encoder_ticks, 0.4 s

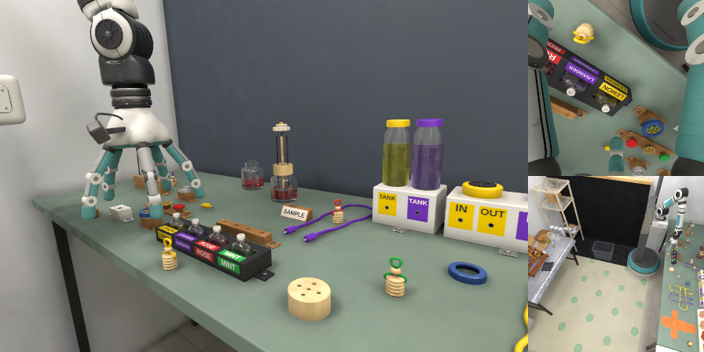R joints 52 24 138 2 18 -126, 280 -257 115, 0 0 -100, 30 95 0, 158, tips 0 -90 147, 85 -28 146, 52 72 147, -52 72 147, -86 -28 147. Torso joints 764. Base. Camera 50 -743 249, 72 66 -21, 66 -75 -5
2635,2327,3614,2074,2254,614,158,0,-90,147,85,-28,146,52,72,147,-52,72,147,-86,-28,147,764,0,0,2048

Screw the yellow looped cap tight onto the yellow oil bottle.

2643,2334,3604,2074,2257,606,144,0,-77,147,75,-24,147,47,64,147,-47,64,147,-76,-25,147,764,0,0,2048
